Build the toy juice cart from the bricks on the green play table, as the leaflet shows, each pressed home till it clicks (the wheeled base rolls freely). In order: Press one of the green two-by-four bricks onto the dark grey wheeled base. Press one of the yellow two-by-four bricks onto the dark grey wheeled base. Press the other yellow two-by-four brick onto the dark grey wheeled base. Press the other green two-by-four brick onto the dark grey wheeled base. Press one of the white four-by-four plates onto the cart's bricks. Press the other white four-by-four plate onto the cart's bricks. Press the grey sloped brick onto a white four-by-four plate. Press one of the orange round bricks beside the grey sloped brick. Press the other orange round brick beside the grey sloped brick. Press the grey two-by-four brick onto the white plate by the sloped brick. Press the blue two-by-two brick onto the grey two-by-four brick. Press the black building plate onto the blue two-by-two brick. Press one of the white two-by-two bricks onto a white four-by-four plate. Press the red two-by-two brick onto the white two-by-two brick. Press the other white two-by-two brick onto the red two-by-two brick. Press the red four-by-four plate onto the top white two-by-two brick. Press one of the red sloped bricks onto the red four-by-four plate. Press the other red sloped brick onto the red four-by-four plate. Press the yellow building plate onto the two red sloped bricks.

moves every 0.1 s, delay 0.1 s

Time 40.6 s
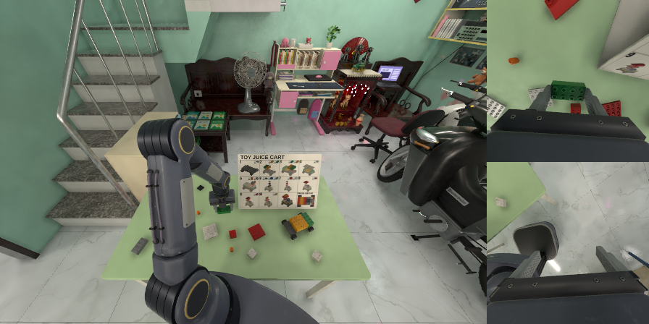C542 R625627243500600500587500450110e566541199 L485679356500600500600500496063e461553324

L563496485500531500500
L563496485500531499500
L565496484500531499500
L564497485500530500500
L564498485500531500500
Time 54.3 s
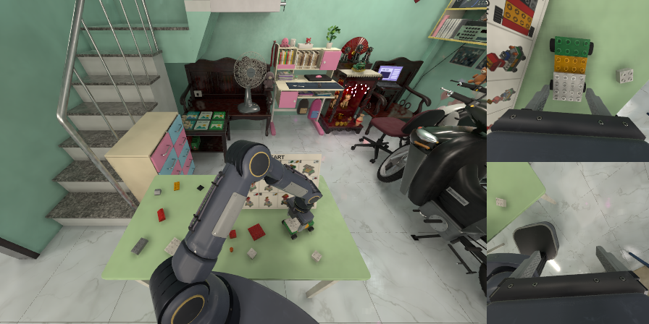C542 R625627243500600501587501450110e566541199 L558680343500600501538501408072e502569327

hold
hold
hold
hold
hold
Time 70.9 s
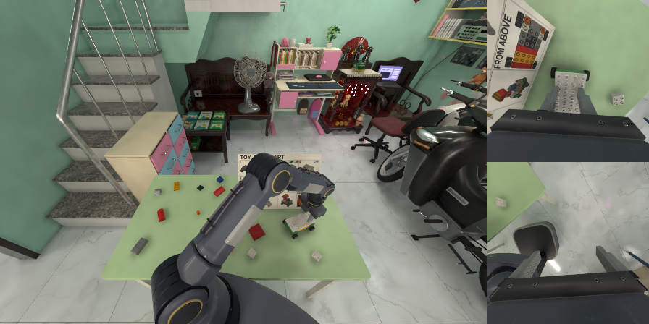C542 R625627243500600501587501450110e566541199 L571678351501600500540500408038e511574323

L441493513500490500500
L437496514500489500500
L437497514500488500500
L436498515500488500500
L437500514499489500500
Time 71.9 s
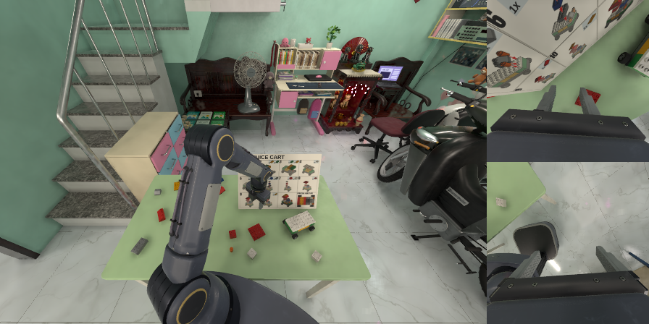C542 R625627243500600501587501450110e566541199 L505676367501600500574500432046e474557328

L438502514500489500500
L437502514500489500500
L438502514500489501500
L437502515500488501500
L439503514500489500500
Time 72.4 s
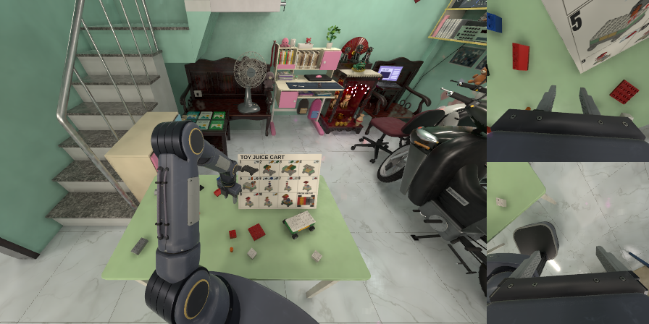C542 R625627243500600501587501450110e566541199 L473678374500600500586500449046e457557329

L439503514500489500500
L438503514500489500500
L439503514500489500500
L438504514501489500500
L438504514501489501500
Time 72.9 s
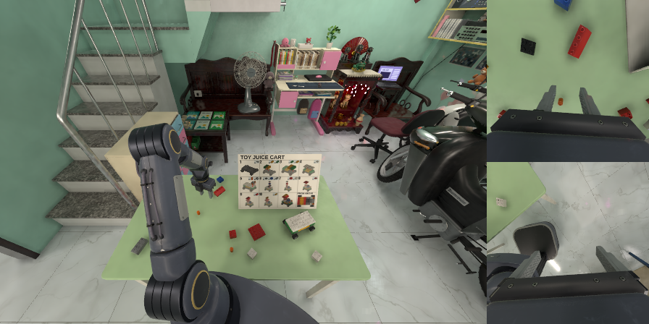C542 R625627243500600501587501450110e566541199 L441680382501600500594499467046e443562331

L438504514500489501500
R500500499 L438504514500488500500
L437505514500488500500
L438505513500489500500
L439505514501489500500
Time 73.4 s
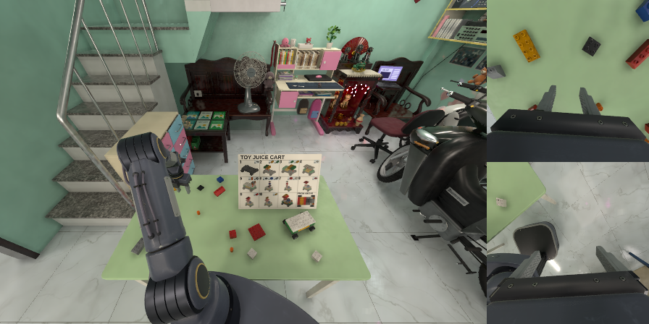C542 R625627243500600501587501450110e567541199 L409682389501600499599499487046e430573335

L438505514501489501500
L440506514500489501500
L443507513500489500500
L452508510501491500500
L465507507501494501500
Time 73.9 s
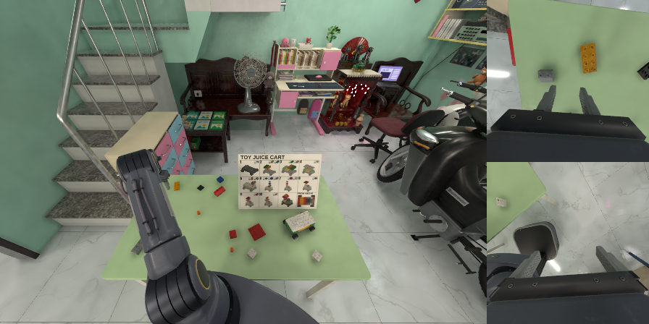C542 R625627243500600501587501451110e567541199 L379686396501600499600499506046e418593338

L482503504501497501500
hold
L500499500
hold
L500501500
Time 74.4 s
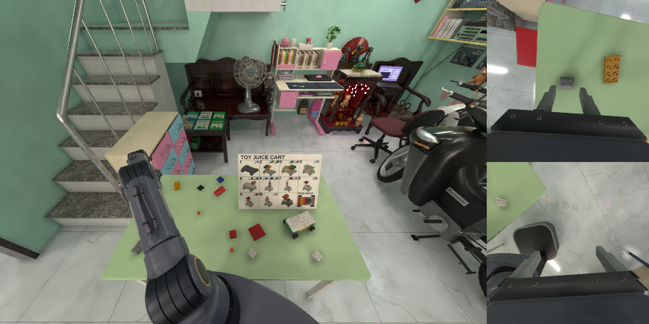C542 R625627243500600500587500450110e567541199 L374688398500600500600500509046e416598339

L498509499
L496518499500499500500
L497520499
L499515500
L500507499
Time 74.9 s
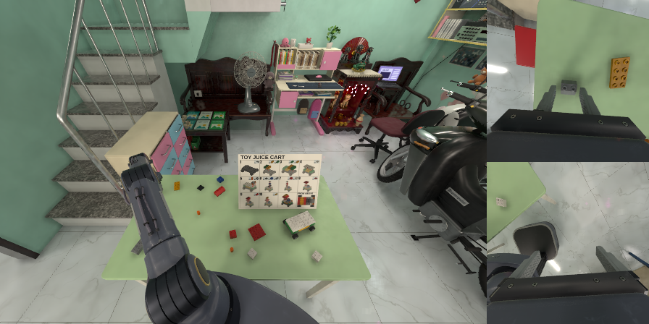C542 R625627243500600500587500450110e567541199 L373695398500600500600500510046e415605340

L500501499
hold
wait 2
L501499499
hold
L501498499
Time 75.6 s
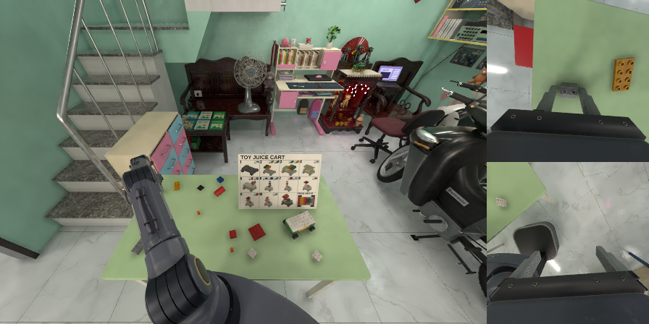C542 R625627243500600500587500450110e567541199 L373696398500600500600500510046e415605340

L501498499
hold
hold
L500499499500500500474
hold
hold
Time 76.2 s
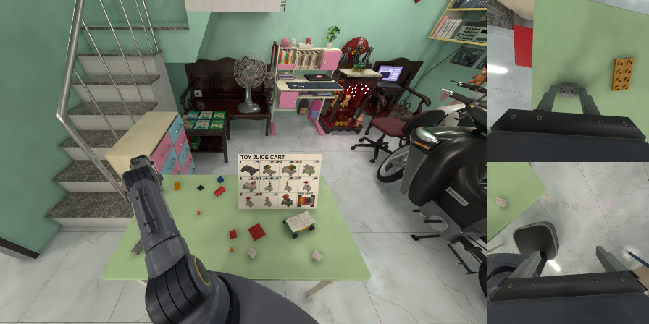C542 R625627243500600500587500450110e567541199 L373696397500600500600500510039e415605340

hold
hold
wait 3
L501488499
L505478498500501500500
L523476492500505501500
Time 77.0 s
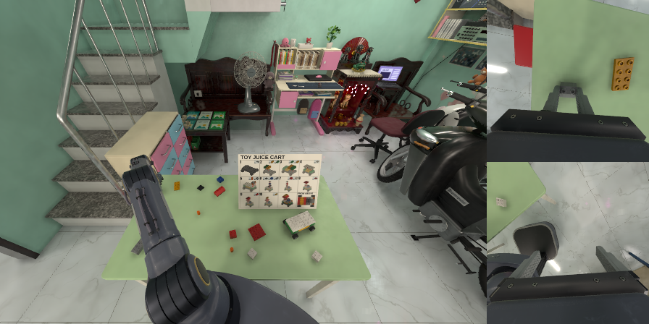C542 R625627243500600500587500450110e567541199 L373693397500600500600500510031e416601339

L543484486500509500500
L557488482500511500500
L561490480500512500500
L563491479499512500500
L564491479499512499500
